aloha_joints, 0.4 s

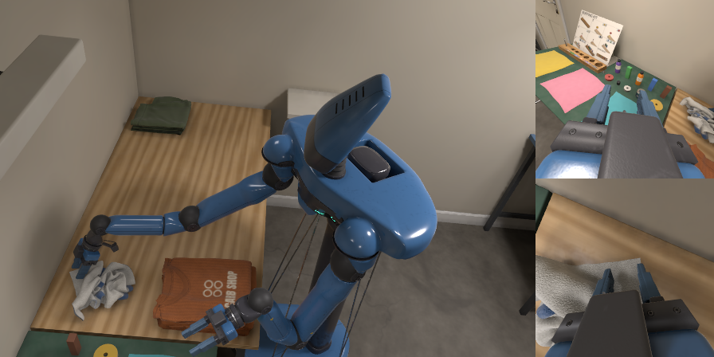R joints 17 53 45 11 -70 -22, 796 -387 34, 50 4 -87, 7 -100 0, 44. L joints -6 15 143 -6 -84 2, 577 189 288, 96 0 -28, 1 -100 0, 49. Torso joints 546. Base. Camera 802 796 1479, -42 -62 -66, -87 48 10
[-0.098, 0.264, 2.492, -0.099, -1.467, 0.041, 0.52, 0.289, 0.920, 0.792, 0.189, -1.220, -0.380, 0.47, 0.546, 0.000, 0.000, 0.000]

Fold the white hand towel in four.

[-0.098, 0.263, 2.491, -0.099, -1.465, 0.041, 0.52, 0.287, 0.944, 0.696, 0.194, -1.148, -0.393, 0.47, 0.546, 0.000, 0.000, 0.000]
